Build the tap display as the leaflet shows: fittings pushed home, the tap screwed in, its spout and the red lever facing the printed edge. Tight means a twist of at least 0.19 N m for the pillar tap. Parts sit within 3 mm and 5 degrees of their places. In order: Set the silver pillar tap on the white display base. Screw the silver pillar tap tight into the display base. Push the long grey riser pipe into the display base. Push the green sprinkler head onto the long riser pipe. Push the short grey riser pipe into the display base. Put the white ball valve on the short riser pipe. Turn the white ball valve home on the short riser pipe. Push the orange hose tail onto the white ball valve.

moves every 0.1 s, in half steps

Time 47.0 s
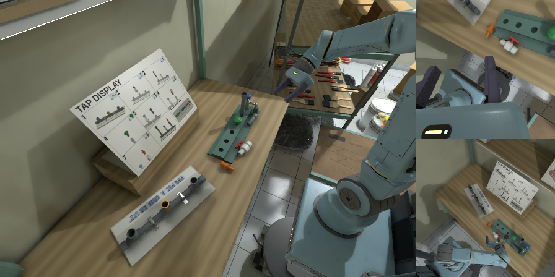C550 R556605388429564471486527595072e607540329

hold
R499508512501498498500
R494518531504496495476
R488532553508490489500
R485544574515484484500
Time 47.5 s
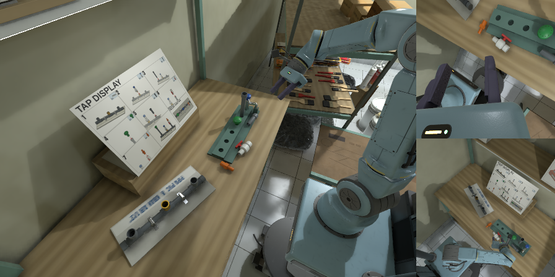C550 R554610396435570471482524596048e605541336

R482552591522478477500
R480556604527472470500
R477558608530470467500
R479556609531468466500
R478554613532466464500
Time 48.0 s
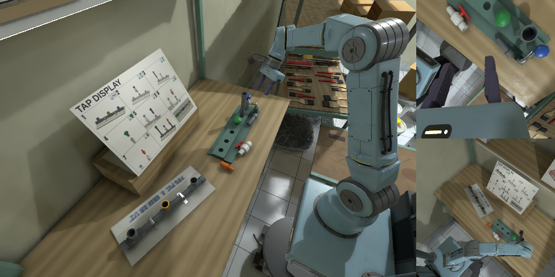C550 R548625425466591477460507591048e592553360

R477556615532466464500
R477556608531470466500
R475558604530472470500
R477560588524478475500
R481560566516484482500
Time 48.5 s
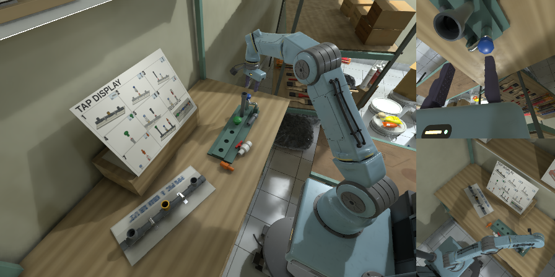C550 R543639451495600494440501580048e576574379

R487554540511490488500
R495548516506494495500
R500532503
R502514501
R500502500
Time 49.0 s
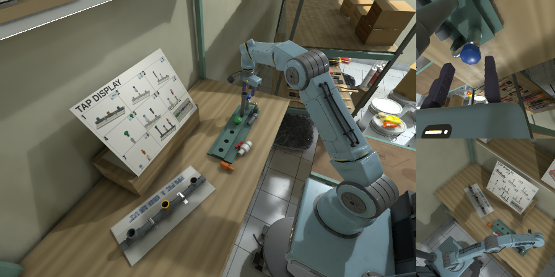C550 R541650456500600499435501576048e572581383

hold
hold
R500502500
R501512498502500501500
R503524500
R503534500
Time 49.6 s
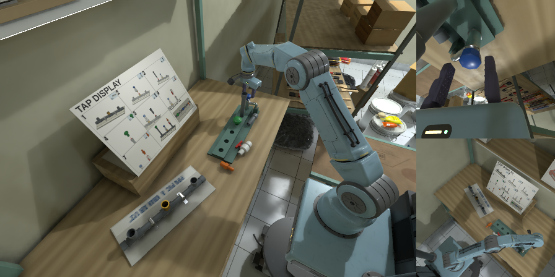C550 R541653456499600500435499576048e572580383

R503540500502500501500
R501538498
R501532498
R501524498
R501516498
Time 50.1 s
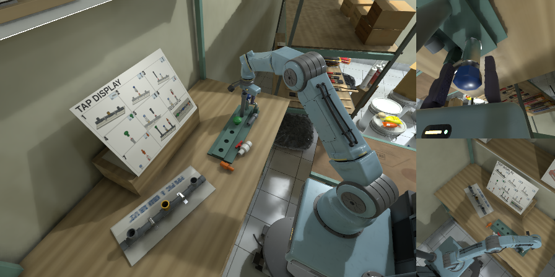C550 R542662455499600501435499576048e571582384

R502508497
R504506495
hold
hold
R502504501500500500460
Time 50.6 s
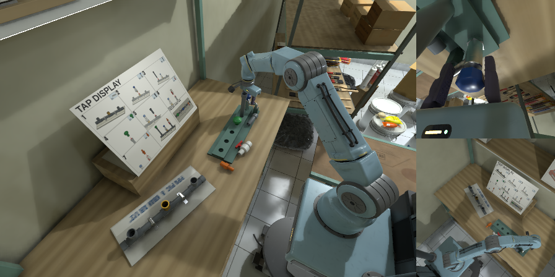C550 R542663455499600500435499576048e571582384

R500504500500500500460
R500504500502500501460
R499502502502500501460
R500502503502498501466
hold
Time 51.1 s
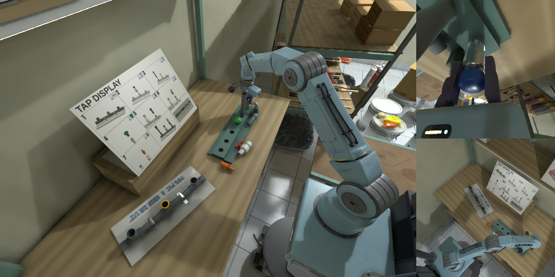C550 R542663454500600500435500576032e571582384

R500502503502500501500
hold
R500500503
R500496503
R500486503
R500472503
